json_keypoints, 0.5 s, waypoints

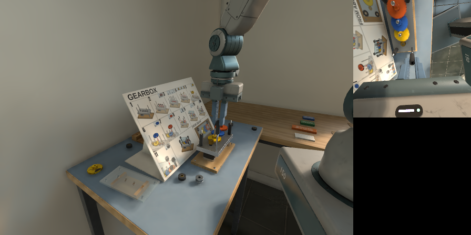R 339 -176 1028, 0 1 -100, -94 34 0, 12. Base. Camera 345 320 1231, 24 -90 -37, -97 -25 -1
{"arm": {"points": [338.6, -176.5, 1148.0, 353.5, -181.2, 1028.0, 323.6, -170.2, 1028.0]}, "base": [0.0, 0.0, 0.000]}

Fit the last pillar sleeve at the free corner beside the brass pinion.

{"arm": {"points": [335.0, -184.1, 1137.7, 346.4, -182.3, 1017.9, 327.6, -175.4, 1017.9]}}
